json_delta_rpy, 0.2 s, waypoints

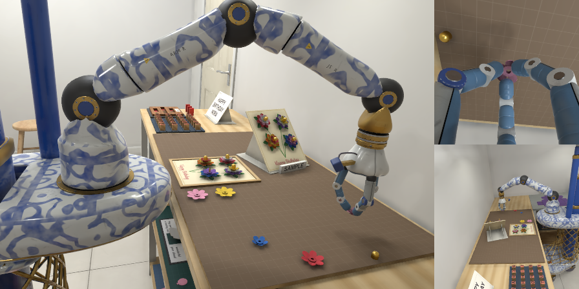R 619 -175 75, 0 0 -100, 33 94 0, 14, tips 0 -13 146, 14 7 146, -14 8 147. Base. Camera 129 -652 402, 29 90 -32, 96 -28 7

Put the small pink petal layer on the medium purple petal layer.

{"arm": {"position": {"x": -53.2, "y": 67.6, "z": 30.0}, "rotation": {"roll": 0.0, "pitch": 0.2, "yaw": -1.2}, "grip": 0.00, "thumb": {"thumb_x": 0.0, "thumb_y": 1.3, "thumb_z": -0.9}, "index": {"index_x": -3.5, "index_y": -1.2, "index_z": -2.2}, "middle": {"middle_x": 4.8, "middle_y": -2.5, "middle_z": -2.3}}, "base": {"forward": 0.0, "left": -0.1, "turn_left": 0.0}}
